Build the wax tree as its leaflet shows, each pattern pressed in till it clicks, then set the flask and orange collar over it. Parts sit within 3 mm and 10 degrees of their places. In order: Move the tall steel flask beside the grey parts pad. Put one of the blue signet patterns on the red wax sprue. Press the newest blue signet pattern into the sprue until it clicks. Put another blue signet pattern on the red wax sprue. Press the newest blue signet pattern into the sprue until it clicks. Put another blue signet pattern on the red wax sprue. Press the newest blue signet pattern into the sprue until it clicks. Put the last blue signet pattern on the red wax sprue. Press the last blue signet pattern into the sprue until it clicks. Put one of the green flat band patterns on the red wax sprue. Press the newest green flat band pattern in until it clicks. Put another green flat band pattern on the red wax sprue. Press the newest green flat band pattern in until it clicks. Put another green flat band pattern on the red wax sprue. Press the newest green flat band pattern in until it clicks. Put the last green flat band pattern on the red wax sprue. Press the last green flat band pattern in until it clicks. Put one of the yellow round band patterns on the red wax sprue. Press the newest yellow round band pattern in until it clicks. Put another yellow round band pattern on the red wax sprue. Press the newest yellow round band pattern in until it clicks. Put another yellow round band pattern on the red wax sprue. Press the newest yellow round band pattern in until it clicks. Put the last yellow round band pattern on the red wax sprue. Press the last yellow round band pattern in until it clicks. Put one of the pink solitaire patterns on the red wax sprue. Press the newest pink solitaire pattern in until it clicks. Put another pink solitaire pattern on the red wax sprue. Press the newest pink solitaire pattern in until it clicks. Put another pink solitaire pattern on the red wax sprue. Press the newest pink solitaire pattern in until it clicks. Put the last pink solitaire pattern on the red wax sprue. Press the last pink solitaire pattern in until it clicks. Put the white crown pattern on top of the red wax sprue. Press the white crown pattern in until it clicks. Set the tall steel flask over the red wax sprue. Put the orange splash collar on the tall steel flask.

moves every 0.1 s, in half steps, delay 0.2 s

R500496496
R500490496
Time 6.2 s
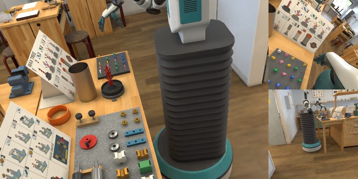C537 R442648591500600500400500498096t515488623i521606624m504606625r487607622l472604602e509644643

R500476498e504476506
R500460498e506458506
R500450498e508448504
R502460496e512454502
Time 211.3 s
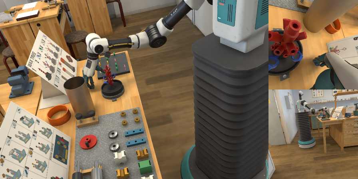C537 R418692530512593535435534432095t516492624i521601626m504602625r487602622l472601604e504647543

hold
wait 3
R503498499
R503500499
R503502499
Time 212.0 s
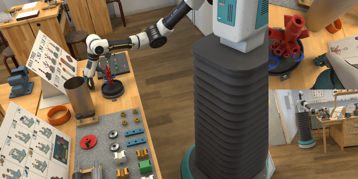C537 R418693530512593535435534432095t516492624i521601626m504602625r487602622l472601604e504647542

R503502499
hold
R503500499
R503500499
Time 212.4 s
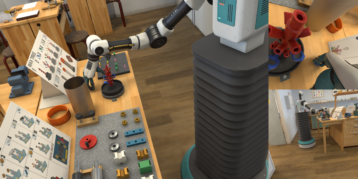C537 R418694530512593535435534432095t516492624i521601626m504602625r487602622l472601604e504647542

R503496499
Ri499501499
hold
hold
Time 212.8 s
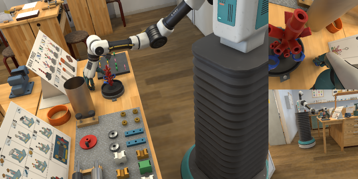C537 R418695530512593535435534432095t516492624i521601626m504602625r487602622l472601604e504647542

Ri500503498m500500501
Ri500504498
Ri500503499m500499500
Rm500500499
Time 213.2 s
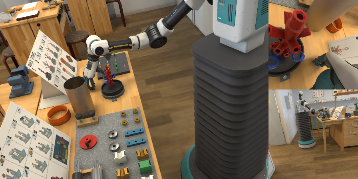C537 R418694530512593535435534432093t516492624i521598626m504602626r487602622l472601604e504647542

Rt499499500i501505499m501501500r500490500l500497501
Rt500498499i502506498m501503500r500466494l502476506
Rt500497499i503507498m502504500r502443468l506448494
Rm502504500r503451452l507443467
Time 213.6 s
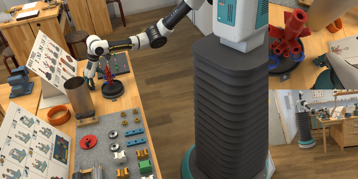C537 R418695530512593535435534432095t515491624i521600626m504602625r487595622l472599605e504647542

Rr502476454l504466454
Rr501496475l501491464
Rt500499500m501501500l500500486
Rl501500495
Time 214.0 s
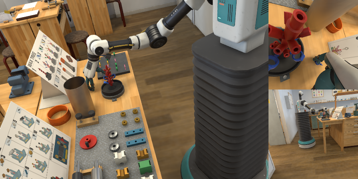C537 R418694530512593535435534432096t515489623i524606624m506606625r490540571l478538569e504647542

Rr500500499
R503494499m501502500
R503492499
R503488499
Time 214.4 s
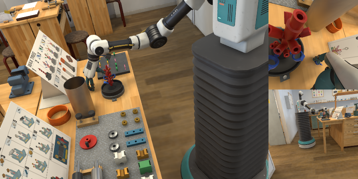C537 R418694530512593535435534432096t515488623i524606624m506606626r490540566l479539560e504647542

R502482501m501500499
R502476501
R503468499
R503462499
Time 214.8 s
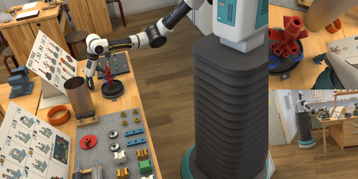C537 R418692530512593535435534432096t515488623i524606624m507607625r490540566l479539560e504647543

R501460498i499500500
R503462499
R503472499m500500501
R503484499
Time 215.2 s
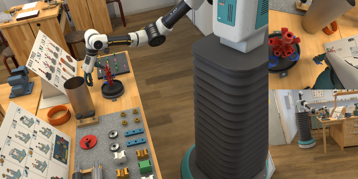C537 R418686530512593535435534432096t515488623i524606624m507607625r490540566l479539560e503646544

hold
Rm500499500
hold
R503500499
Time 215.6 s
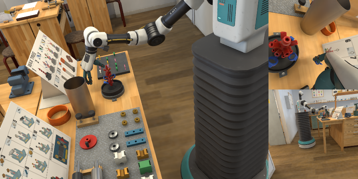C537 R418683530512593535435534432096t515488623i524606624m507607626r490540566l479539560e503645544

R503510499
R503524499
R503532499
R503532499
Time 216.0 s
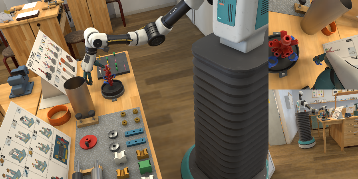C537 R418685530512593535435534432096t515488623i524606624m506606625r490540566l479539560e503645544

R503528499
R504520500
R504512500
R503506499
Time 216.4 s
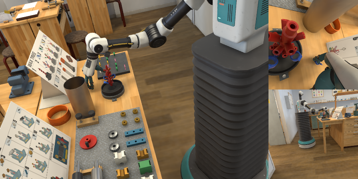C537 R418692530512593535435534432096t515488623i524606624m506606625r490540566l479539560e504647542

hold
hold
hold
Rt507504501i500502499m500501500
Rt537527501i501510495m500504499r500498506l500500501
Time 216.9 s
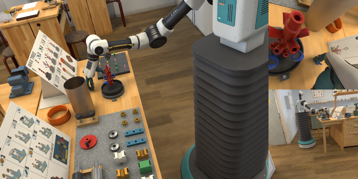C537 R418694530512593535435534432096t515488623i524606624m506606625r490540566l479539560e504647542

Rt557557487i502525486m499524494r498510535l499502518
Rt549582467i503533477m499536486r494553553l491525541
Rt509587453i502527479m498537480r493597528l482568533
Rt489567460m499519487r494592494l482580504
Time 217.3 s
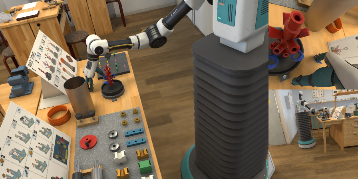C537 R418694530512593536435535432078t570535615i526628613m506630620r488551605l478542582e504647542

Rt491533474m499510491r499545485l487551488
Rt491508496m500502498r500510492l495518488
Rt497495508i501494505m500472517r501489508l497502498
Rt490489513i503487511m500416515r503442515l503475513
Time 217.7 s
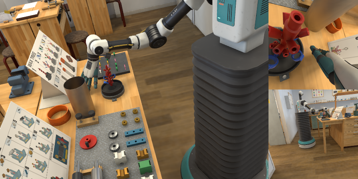C537 R418694529512593535436534432031t562599577i526640602m504651605r483638604l459616591e504647542

Rt481484514i503481514m501395473r506406486l515433505
Rt475484509i502484510m501424444r506418447l519425474
Rt483488507i501490505r503461442l512450452
Rt491497499m500497480l507484464
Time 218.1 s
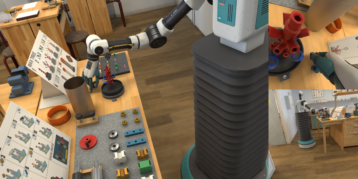C537 R418694530512593535435534432000t546587593i529620618m505550603r488556608l470568602e504647542

Rt499498500i500499500m500500493l503500484
Rt500499499m500501495r500501497l501501495
R503488499499498502500m500501496
R503476499497494501500t500499500i500503498
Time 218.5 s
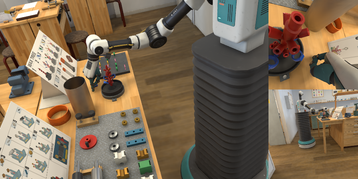C537 R418694530512593535435534432000t533580594i529609623m505539567r490537560l478537557e504647542

R500474500494486503500t499499500
R497478501491478507500
R496486500488472509500i501503498
R496490500485466510500
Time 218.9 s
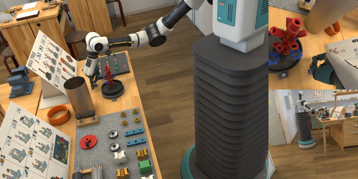C537 R417691530508594533440531426000t533578594i528607624m505540564r490538559l478537555e504646544

R495494501482462510500
R495494501482460510500
R493496500482460510500
R493496500482462510500
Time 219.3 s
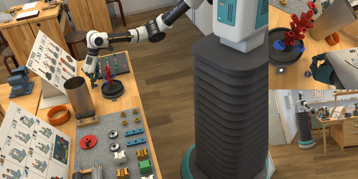C537 R415690529492597521462517409000t532578595i529606624m505540564r490538559l478537555e504643552

R493500500483466509500i500504498
R495500501485470510500
R496502500489476507500
R500504500493484505500
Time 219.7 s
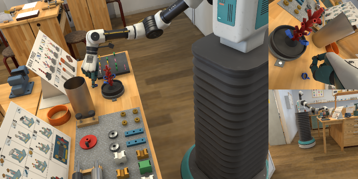C537 R413690529483598508483505402000t532578595i528606624m505540564r490538559l478537555e502640554

R501502498496490502500
hold
hold
hold
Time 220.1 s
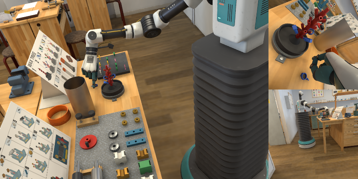C537 R412691529479598502493500400000t532578595i528606624m505540564r490538559l478537555e500637553

hold
Rt500492509i498503498
Rt496467526i493502499m500501503r500500501
Rt490438531i491501500m501501505r500501504l501501501
Rt486425519i492500499m501503508l501500502
Rt486441503i493500499m501502507r500502505l501501504
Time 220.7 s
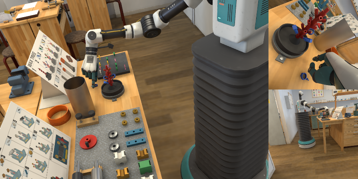C537 R412691529479598502493500400000t531559613i523605624m505541566r490538559l478537555e500637553

Rt491467496i496500500m500502505
Rr500501503l500501502
hold
hold
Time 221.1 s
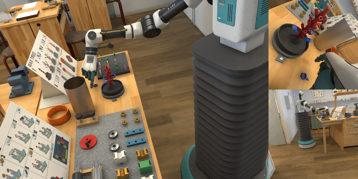C537 R412691529479598502493500400069t516490624i515606623m506543574r490540565l479538559e499637553

Rt500506501i500494502
Rt500515501i500489502
Rt500515499i500489501
Rt500512495i500489497
Rt500510488i500490491
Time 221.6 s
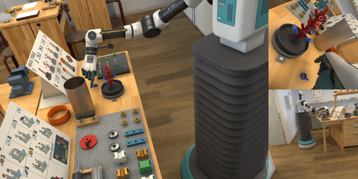C537 R412691529479598502493500400061t515495624i515600626m506543574r490540566l478539559e500637553

Rt501511484i501487482
Rt501511487i501489485
Rt501512493i501490492
Rt500503500i500501501
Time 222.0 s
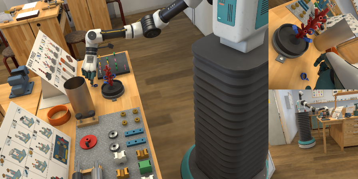C537 R412691529479598502493500400036t516512613i515582616m506543574r490540566l478539559e500637553

Rt500506498i501493498m500500498r500500499l501501499
Rt500502499i501495499m500501500r501500500l501500500
Rm500500501r500500501
Rm500500501r500500501l500500501
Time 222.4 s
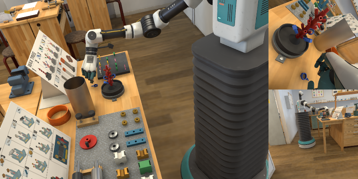C537 R412691529479598502493500400023t516521607i516575609m506543574r490540566l479539559e500637553

Rt500501500i500497499
Rt501509497i502489496m500500497r500500497l500501498
Rt501500500i500499500m500500499r500500499l501500500
R504500498i499503502m500500501l500500501
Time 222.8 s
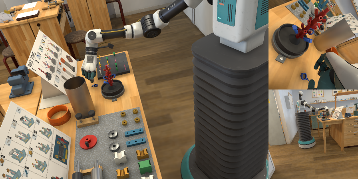C537 R412691529479598502493500400017t517524606i517568607m506544574r490540566l479539560e500637553

R503516499t500496502r500500501l500500501
R500530500m500500501r500500501
R501522498i500501500
hold
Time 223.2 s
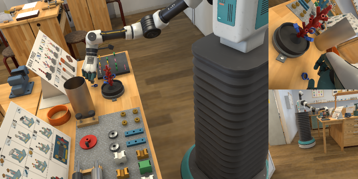C537 R411695529479598502493500400017t517524606i517569608m506544574r490540566l479539560e499638551

hold
R504496500
hold
R502504501
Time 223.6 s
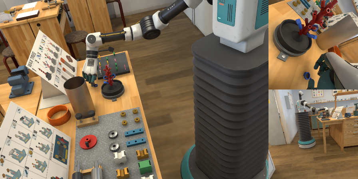C537 R411696529479598502493500400017t517524607i517569608m506544574r490540566l479539560e499638550

R498516499
R498524499
R501524498
R502518501
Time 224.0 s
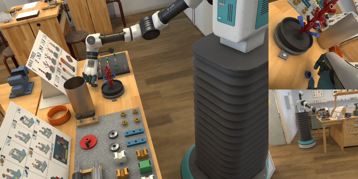C537 R411700529479598501493500400017t517524607i517570608m506544574r490540566l479539560e497637547

R503512499
R503504499
hold
hold
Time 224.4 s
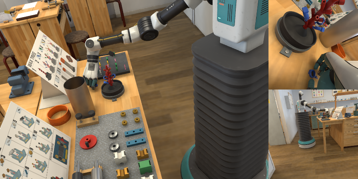C537 R410703529479598502493500400017t517524607i517569608m506544574r490540566l479539560e496636545

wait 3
R504498500
hold
hold
Rt500505500i500495501
hold
R505498499500500500500
Ri500495500
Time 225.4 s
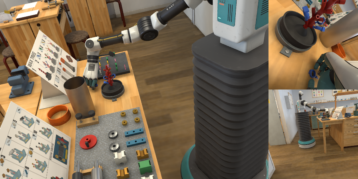C537 R410703529479598502493500400016t517525607i517569607m506544574r490540566l479539560e495636544

R504498500t500501500i501495500
Rt500502500i500495500
Rt500499499i500499499
Rt500500499i500499499m500500498r500501498l500500498
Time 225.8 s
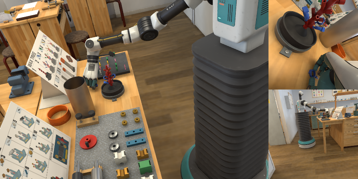C537 R410703529479598501493500400009t517529607i518563608m506543574r490540566l479539560e495636544

Rt500502499i500498499m500500497r500500497
Rm500500497r500500497l501500497
Rt501502499m500500497r500500497
Rm500500497l500501498
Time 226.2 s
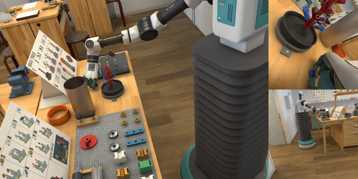C537 R410704529479598501493500400009t517529606i518562607m506544573r490541564l478539558e495636544

Rr500501498
Rt500501500
hold
hold
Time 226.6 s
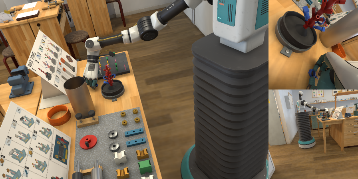C537 R410704529479598501493500400008t518530606i518562607m506544569r490541561l479540556e495636544

R504494498
R504492498
R503488499
R504480500t499500499
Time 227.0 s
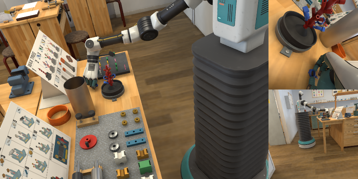C537 R410703529479598501493500400008t518530606i518562607m506544569r490541561l478540555e495636544

R505480499m500500501r500500501
hold
Ri500498500l501499501
hold
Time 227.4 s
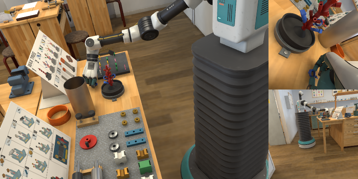C537 R410701529479598502493500400008t517530606i518562608m506543569r490541561l478540555e496637546

hold
R504484500
R505472499
R507460500
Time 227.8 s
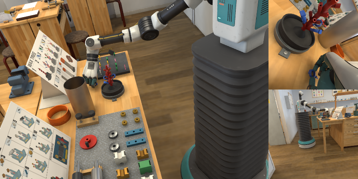C537 R410701529479598502493500400008t517530606i518562608m506543569r490541562l479539556e496637546

R510456499498502499500
R512456495494506490500
R518462490488510477500
R522456483481516466500
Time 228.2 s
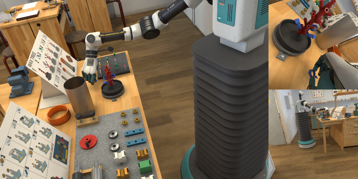C537 R411694529480598501492499400008t517530606i518562608m506543569r490541562l479539556e498637551

R528450479477520456500
R531442479474524450500
R535438476472526444500
R536438477471526443500
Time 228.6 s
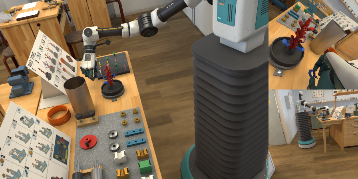C537 R415686526501600490481491402008t517530606i518562608m506543569r490541562l479539556e496633550

R539438477470526445500
R539438477471526446500
R541438478471526443500
R539438477471526443500
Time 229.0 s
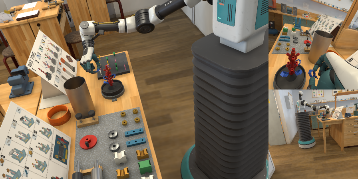C537 R423674520535588467458483411008t517530606i518562608m506543569r490541562l479539556e493629552

R539440477471526443500
R539444477471526446500
R538450478472524449500
R534458481477520456500
